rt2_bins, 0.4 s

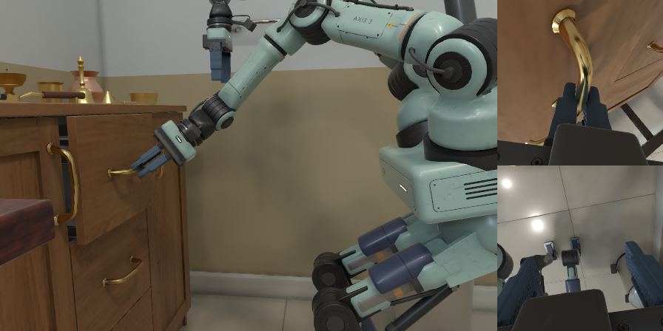R 421 -203 545, 0 0 -100, 0 -100 0, 94. L 551 63 328, 72 44 -54, -61 1 -79, 12. Camera 172 863 457, 16 -98 -14, -99 -16 -2

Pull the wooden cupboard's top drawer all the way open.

0 128 128 128 128 128 128 0 58 129 127 128 128 128 255
